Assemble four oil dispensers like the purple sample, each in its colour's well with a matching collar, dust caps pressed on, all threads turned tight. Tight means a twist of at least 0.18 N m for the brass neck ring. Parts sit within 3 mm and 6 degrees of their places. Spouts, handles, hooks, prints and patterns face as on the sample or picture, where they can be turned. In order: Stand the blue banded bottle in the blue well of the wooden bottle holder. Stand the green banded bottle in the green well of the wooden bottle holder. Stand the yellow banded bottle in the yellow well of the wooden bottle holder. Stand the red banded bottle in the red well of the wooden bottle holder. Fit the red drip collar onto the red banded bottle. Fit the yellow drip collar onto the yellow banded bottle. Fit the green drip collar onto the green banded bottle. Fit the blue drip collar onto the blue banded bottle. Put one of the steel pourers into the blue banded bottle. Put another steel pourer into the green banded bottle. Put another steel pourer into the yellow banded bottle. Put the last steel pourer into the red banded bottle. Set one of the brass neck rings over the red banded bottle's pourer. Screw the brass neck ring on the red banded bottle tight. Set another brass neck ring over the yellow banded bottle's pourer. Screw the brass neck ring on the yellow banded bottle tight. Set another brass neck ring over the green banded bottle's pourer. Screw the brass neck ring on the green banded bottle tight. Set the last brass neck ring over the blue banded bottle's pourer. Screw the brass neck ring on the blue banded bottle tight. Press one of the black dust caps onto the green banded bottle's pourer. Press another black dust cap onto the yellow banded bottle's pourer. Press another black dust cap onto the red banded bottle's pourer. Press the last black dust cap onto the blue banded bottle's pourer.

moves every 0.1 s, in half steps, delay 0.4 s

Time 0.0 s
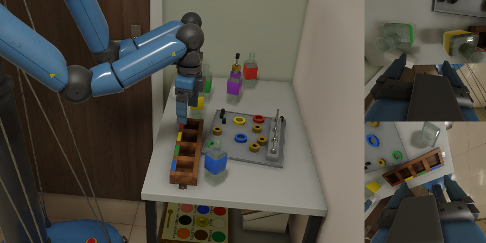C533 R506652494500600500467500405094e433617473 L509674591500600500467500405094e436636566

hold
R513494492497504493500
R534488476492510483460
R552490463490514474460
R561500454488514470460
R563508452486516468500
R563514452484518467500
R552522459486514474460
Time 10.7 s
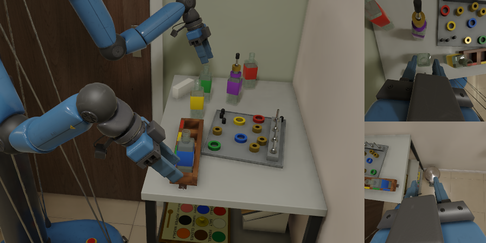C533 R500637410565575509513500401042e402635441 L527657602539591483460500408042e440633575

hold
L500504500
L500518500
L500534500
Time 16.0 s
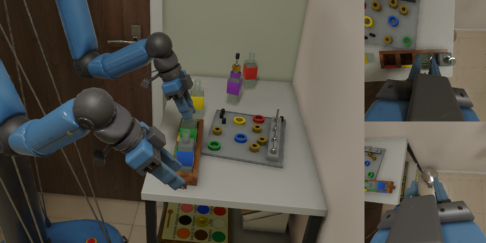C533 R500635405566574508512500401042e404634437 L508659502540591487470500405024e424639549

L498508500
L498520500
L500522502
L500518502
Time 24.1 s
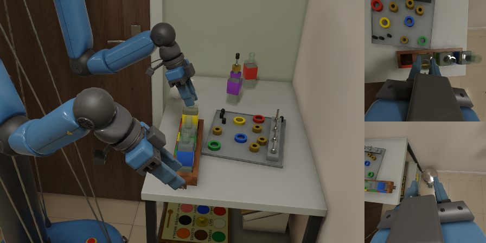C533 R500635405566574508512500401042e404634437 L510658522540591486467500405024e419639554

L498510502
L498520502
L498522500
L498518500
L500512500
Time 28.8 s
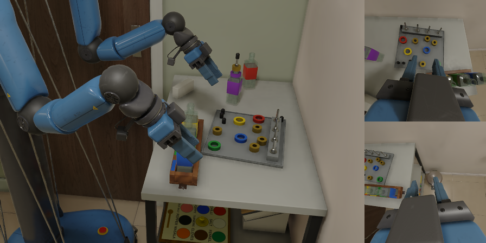C533 R512631424566574508512500401042e414629454 L533649546563574478467500405042e423636573

B508538500
B506527500
B503515500
hold
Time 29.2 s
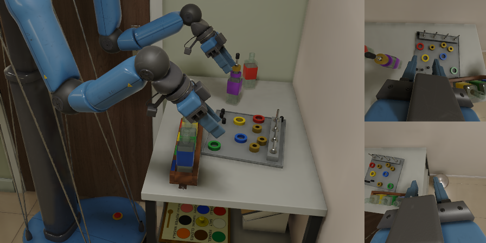C533 R525631447566575508512500401042e427629477 L547649569563574478467500406042e436635596

hold
hold
hold
hold
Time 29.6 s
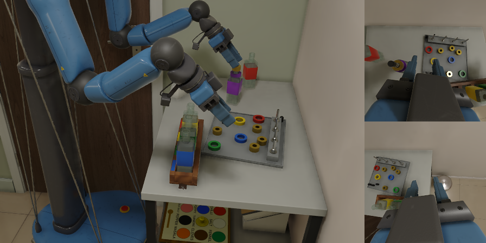C533 R531631457566575508512500401042e434629488 L553649579563574478467499406042e443636608

hold
L506480513 B500500500
L509458521
L520462545
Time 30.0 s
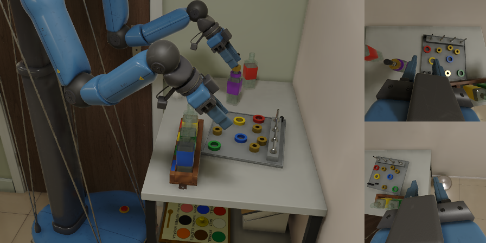C533 R530631455566574508512500401042e434629488 L551648577563574478467500406042e443635607

L534480572
L544496591
L547510598
L545520597503498506500
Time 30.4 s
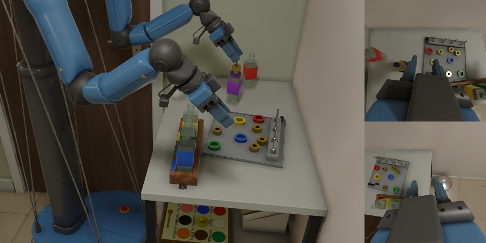C533 R530631456566575508512500401042e434629488 L554643582563574478467500406042e445635607

L541524595506498513500
L539524592507500519500
L537528592509500523500
L536532590509498523500
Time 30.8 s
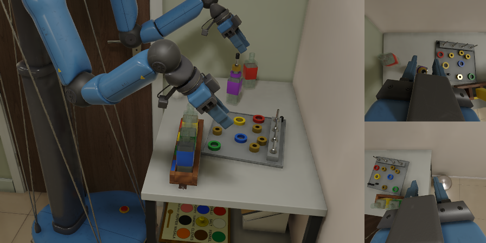C533 R530631455566574508512500401042e434629488 L563643601563575478467500406042e454635608

L533536583509498523500
L524534562508500517500
L513530538505500511500
L506518517
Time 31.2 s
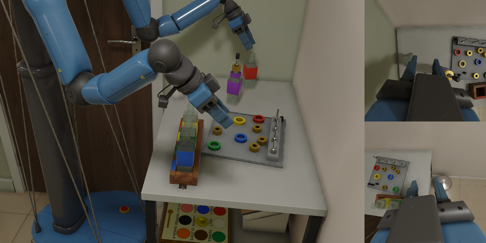C533 R530631455566574508512500401042e434629488 L572650622550585482467500406042e469631614

hold
L498496498
hold
hold
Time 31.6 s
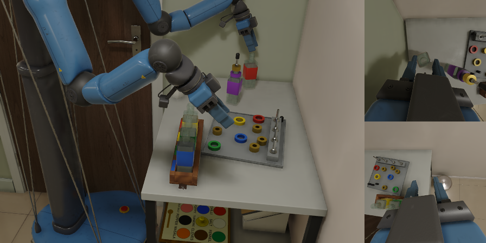C533 R530631456566575508512500401042e434629488 L577657634540591486467499405042e480626620

hold
L502520500
L500538498
L498540498
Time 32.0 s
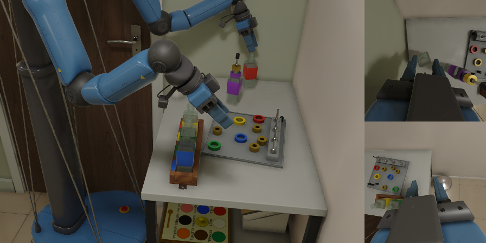C533 R530631455566574508512500401042e434629488 L577657634540591486468500405042e480626620

L498534500
L500526500
L500516500
hold
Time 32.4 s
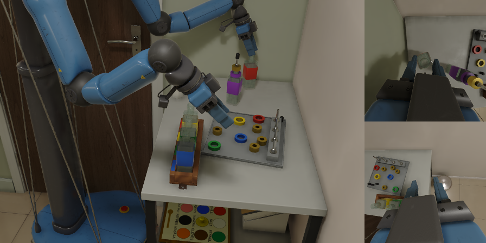C533 R530631455566574508512500401042e434629488 L577662634540591486468500405042e479626619

hold
L500500500500500500469
hold
hold
